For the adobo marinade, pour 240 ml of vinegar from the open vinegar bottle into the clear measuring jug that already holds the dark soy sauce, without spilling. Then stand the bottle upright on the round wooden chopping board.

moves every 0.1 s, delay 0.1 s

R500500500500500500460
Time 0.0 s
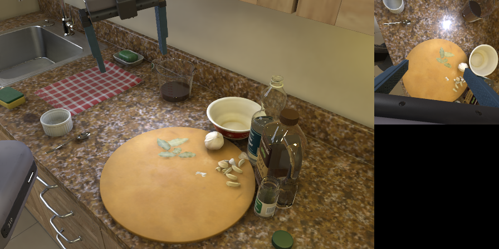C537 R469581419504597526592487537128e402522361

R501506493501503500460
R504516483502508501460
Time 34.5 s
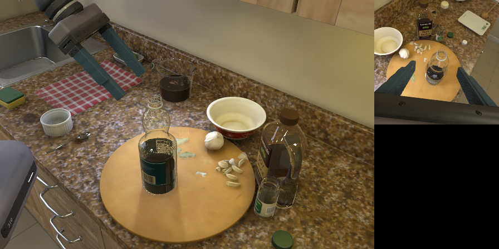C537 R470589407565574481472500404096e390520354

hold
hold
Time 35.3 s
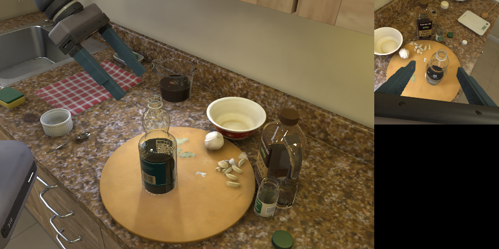C537 R470589407565574481472500404096e390520354

hold
hold
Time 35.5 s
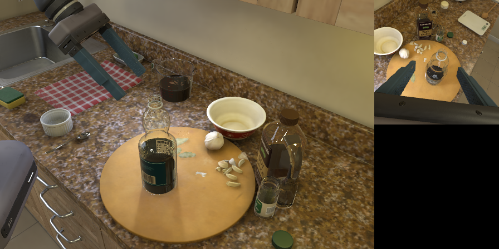C537 R470589407565574481472500404096e390520354

done
